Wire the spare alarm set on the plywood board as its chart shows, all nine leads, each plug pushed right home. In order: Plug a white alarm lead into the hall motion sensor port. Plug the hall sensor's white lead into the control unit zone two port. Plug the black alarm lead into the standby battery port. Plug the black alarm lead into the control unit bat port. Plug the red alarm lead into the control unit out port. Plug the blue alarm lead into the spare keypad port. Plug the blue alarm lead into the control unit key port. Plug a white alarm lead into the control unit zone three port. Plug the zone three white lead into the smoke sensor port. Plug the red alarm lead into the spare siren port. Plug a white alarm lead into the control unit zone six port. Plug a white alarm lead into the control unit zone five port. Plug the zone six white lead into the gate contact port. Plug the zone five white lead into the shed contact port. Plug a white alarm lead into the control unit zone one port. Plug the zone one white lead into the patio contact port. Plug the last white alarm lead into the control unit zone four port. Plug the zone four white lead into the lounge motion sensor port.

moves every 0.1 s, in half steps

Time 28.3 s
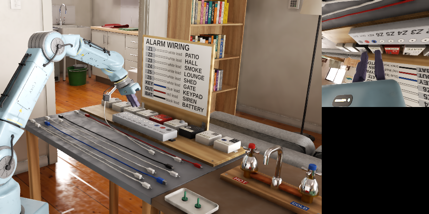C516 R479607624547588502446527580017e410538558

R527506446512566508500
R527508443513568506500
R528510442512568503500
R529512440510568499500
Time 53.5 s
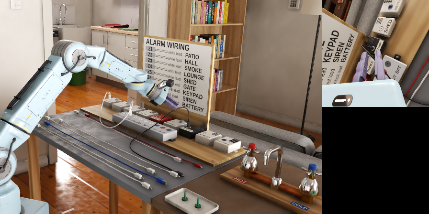C516 R521604614581558506480537409017e430544554

R496504447551548516500
R498504447550550515500
R498504447548550514500
R497504448546550513500
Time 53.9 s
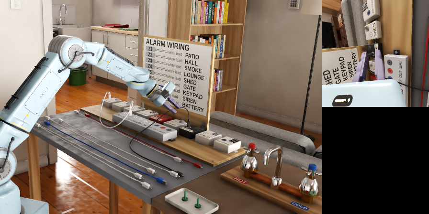C516 R521605602576566500446562443017e429540549

R500504448546554513500
R499504450545554512500
R498504451544554509500
R498502451542556508500e504490479
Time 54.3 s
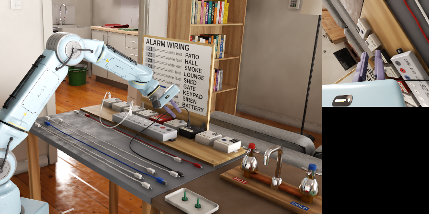C516 R520605591569572493427568493017e429537545

R500504452541558507500
R501506451539558506500
R500504452538560503500
R502502452537560502500
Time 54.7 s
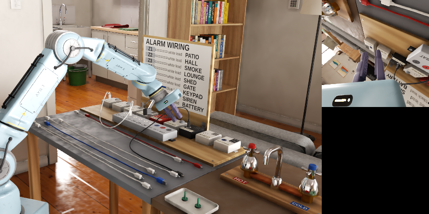C516 R520606580562578486434560546017e429536541

R501502453535560501500
R501504451535562501500
R501506451533564500500
R503506450530564498500
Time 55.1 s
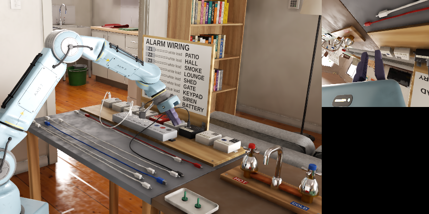C516 R521607570554582479466543584017e429535539

R503506450528564497500
R503508447529564495500
R503512447528564494500
R502516444526566493500
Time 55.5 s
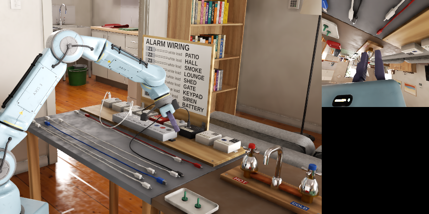C516 R521609558545585473514524596017e430535539

R503522443523566491500
R504530438521566490500e515508498
R503546436519564488500
R501558435516560489500
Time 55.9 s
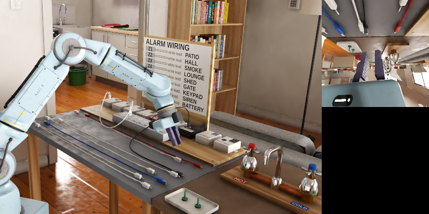C516 R522617544537586465560506580017e432536539

R499556450513546491500
R502544463509530494500
R501524479504516498500
hold
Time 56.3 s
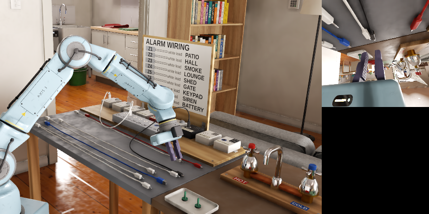C516 R522625537533587463575500566017e436540540

hold
hold
R504512500500498500500
R509526501500496500500
R509538501500496500500
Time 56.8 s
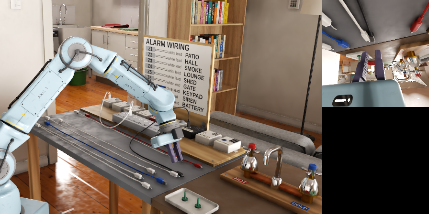C516 R523628538533587463574500567017e437541541

R506542502500496500500
R504536500
R501530498
R500518500
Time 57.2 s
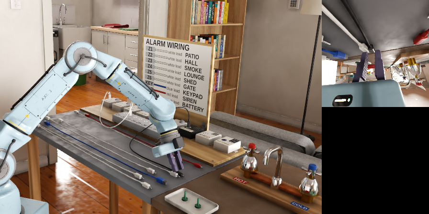C516 R524636538534587464573500569017e440544543

R500514500
hold
hold
R500506500
R500502500
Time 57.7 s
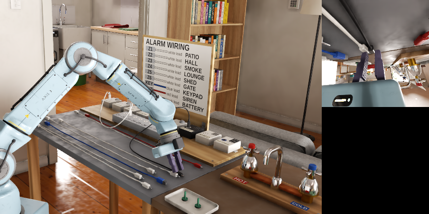C516 R524636538534587463573501569017e440545543

R500504500
R500510500
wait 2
R500510500500500500483
hold
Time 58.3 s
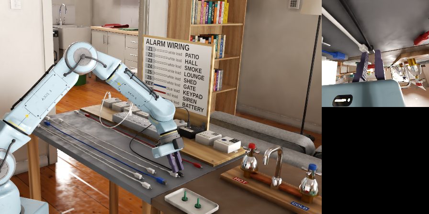C516 R524636537534586463573501569016e440545543

hold
hold
hold
hold
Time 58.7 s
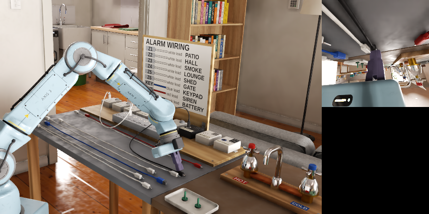C516 R523636537534586463573500569000e440544543

hold
hold
R502510501502500501512
hold
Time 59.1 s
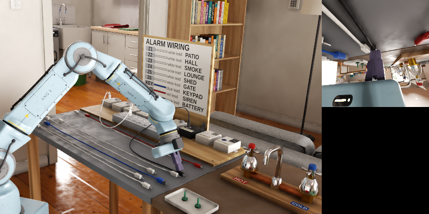C516 R524636537534587464573500569002e440544543

hold
hold
hold
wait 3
R499506497
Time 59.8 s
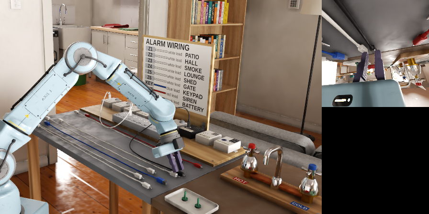C516 R524636538535587464573500569016e440544543

R501498498
R498488499
R497474501
R495462504
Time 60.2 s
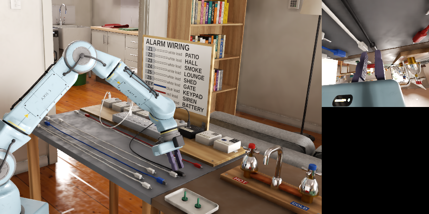C516 R524633538534587464573500569018e439543542

R493458507
R491462506
R494468506
R498482503
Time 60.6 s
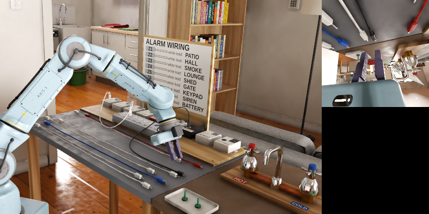C516 R522625539534587464573500569018e436540541

R499494502
hold
hold
R506514499500496500500
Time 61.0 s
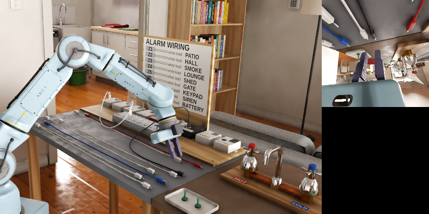C516 R522624539534587464572500569018e435539541

R510530499500494500500
R511542498500494500500
R511544498500494500500
R507542497500496500500e519516500
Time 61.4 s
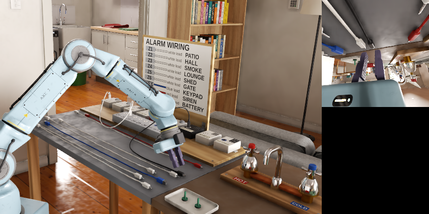C516 R525633539536587465569500572018e439543542

R501534498
R500522500
R500512500
R500514500
hold
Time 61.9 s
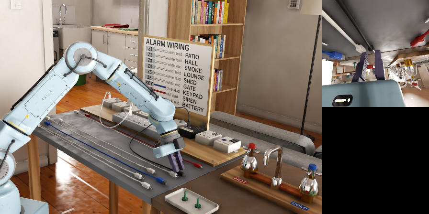C516 R524636538536587465569501572018e441544542

hold
R500506500
R500502500
R500504500
R503510499
hold
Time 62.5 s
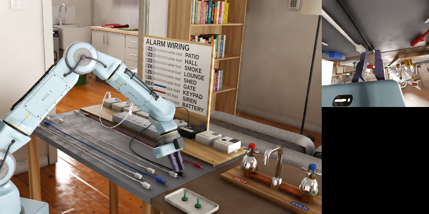C516 R525636538536587465569501572018e441544542

hold
R501510498501498498482
hold
hold
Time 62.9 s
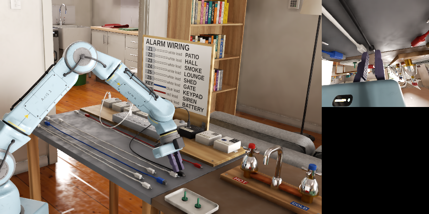C516 R524636538536586465569501573011e440544542

hold
hold
hold
hold
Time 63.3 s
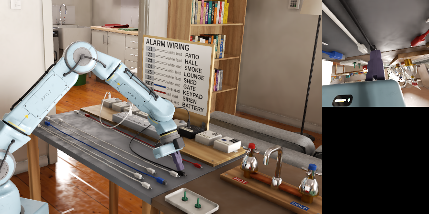C516 R524636538537586465569500573000e440544542

hold
R503512502500500500512
hold
R501512498
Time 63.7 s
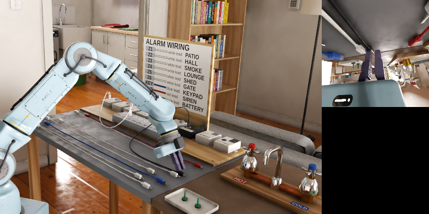C516 R525635539537586466568499573013e440544542

R497512493501502503500
hold
hold
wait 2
R498506496
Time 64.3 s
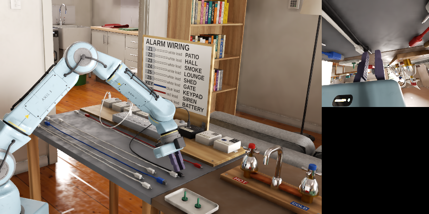C516 R525636539537587466569500573015e441544542

R499500497
R499488497
R497474501
R495462504
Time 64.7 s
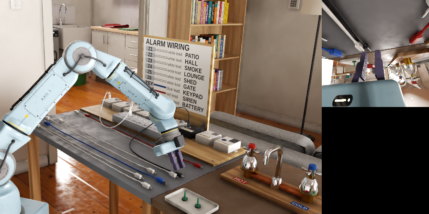C516 R525633538536587466569500572018e440543541

R491460506
R491462506
R492468505
R496482502
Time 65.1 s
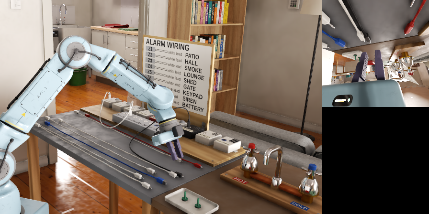C516 R523625540536587466569500573018e436539540

hold
hold
hold
R502514494500496500500
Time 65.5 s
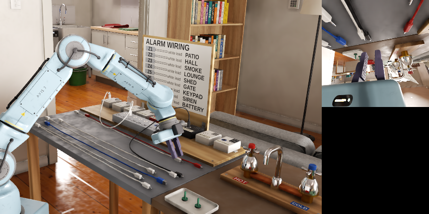C516 R523624540536587466569500573018e435539540

R501530487500494500500
R501540484500494500500
R501542487500494500500
R501540491500494500500
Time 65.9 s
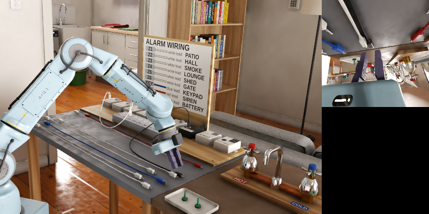C516 R523633537538587468565500576018e438541540

R499534497
R498524499
R498514499
R500514500
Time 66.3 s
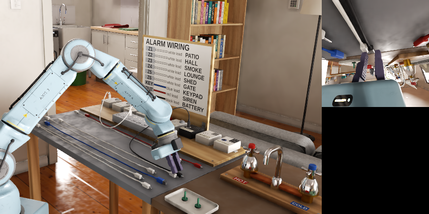C516 R523636536538586468564500577017e439542541

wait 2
R500508500
R500502500
R500506500
R499510502
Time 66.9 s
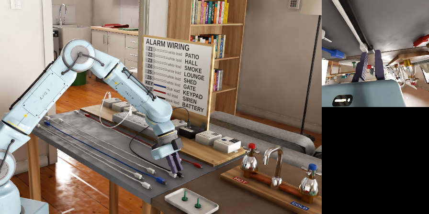C516 R523636536538587468564500577017e439542541

R499512502
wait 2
R500512500502502501482
hold
R499512502
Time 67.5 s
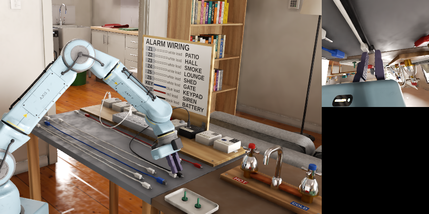C516 R523636536538587467565501576014e439542541

hold
hold
hold
hold
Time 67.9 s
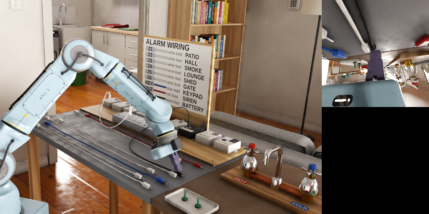C516 R522636536538587467565500576000e439542541

hold
R502512504500498500512
hold
R502512504502500501500
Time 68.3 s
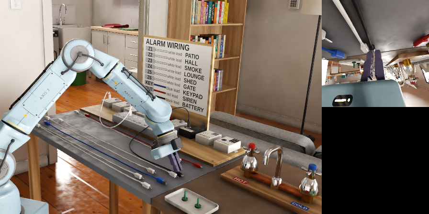C516 R523636537539586467564500577010e439542541

hold
hold
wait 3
R501506498
R501500498
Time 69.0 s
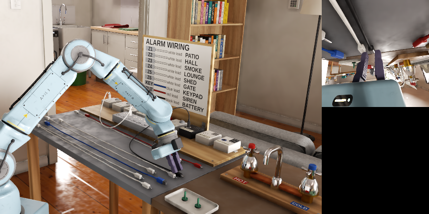C516 R523636537538587467564501576017e439542541

R498488499
R497474501
R495462504
R492458505
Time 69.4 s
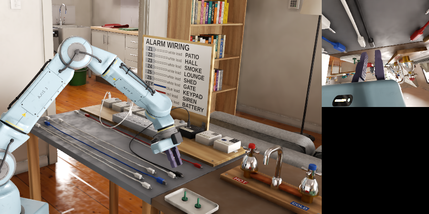C516 R522630537538587468565500576018e437540540

R491462506
R492468505
R496484502
R500494500
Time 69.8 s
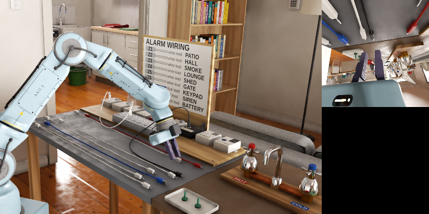C516 R521624538538587468565500576018e433537538

hold
hold
R505508496506502506500
R512518493513504513500
